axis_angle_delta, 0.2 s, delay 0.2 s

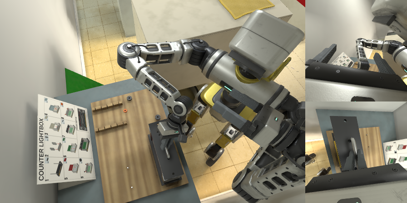R 418 -66 1081, 53 13 -84, 79 -45 42, 10. L 298 18 1430, 0 -100 -6, -84 3 -53, 110. Base. Camera 576 43 1845, -31 -34 -89, -69 72 -3

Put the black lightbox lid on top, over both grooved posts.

right position: 0.1 0.0 -1.4; rotation: 0.01 -0.61 -0.79 0.1; gripper: 0.0
left position: 0.0 0.0 0.0
base: 0.0 0.0 0.0
